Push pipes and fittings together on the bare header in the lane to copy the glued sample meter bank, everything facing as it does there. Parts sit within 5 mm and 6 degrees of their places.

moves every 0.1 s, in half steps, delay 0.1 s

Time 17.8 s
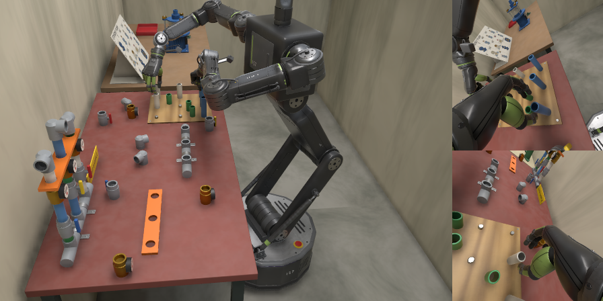C535 R421706667500600500466500406042t515518624i524576625m506575625r490540566l478539560e489631722 L478700646500600500542500409042t515482624i524424625m507425625r490460566l478461560e497654548

L501540498e521552509
L503540500e523550510
L504534498e517536508
L503522500t500493500i500503500m499503500r500500499l500500499
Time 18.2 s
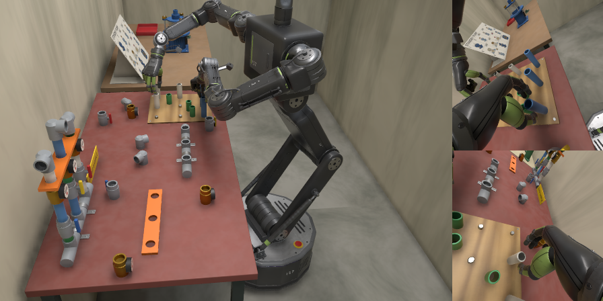C535 R421706667500600500466500406042t515518624i524576625m506575625r490540566l478539560e489631722 L478708646501600500542500409042t515482624i524424625m507425625r490460566l478461560e501665549

L501514498499500502500t500498500m500502500
Lt501490499i499504500m500504499
Lt500502500i500501500m500500501l501500500
Lm500500501
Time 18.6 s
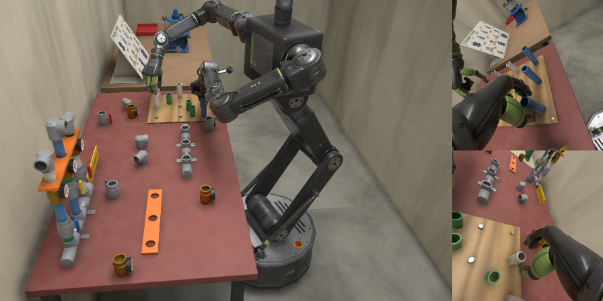C535 R421706667500600500466500406042t515518624i524576625m506575625r490540566l478539560e489631722 L478711646500600500542500409033t516476624i523427625m507428624r490460566l478461559e502667549

Lm500499501r500500501
hold
hold
L503500500t500497500m500502499
Lt501490499i499504500m500505499r500500498l500500499
